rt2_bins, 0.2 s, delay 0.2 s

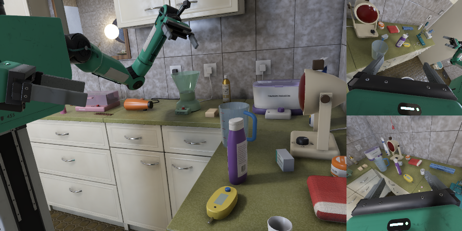R 493 -175 327, 67 66 -33, 70 -72 -3, 110. L 441 448 390, 52 -66 -54, -57 -74 36, 110. Camera 823 -497 395, -42 86 -28, 91 41 -10

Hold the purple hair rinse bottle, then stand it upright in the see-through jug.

0 142 144 125 122 136 123 0 153 111 115 132 122 101 0
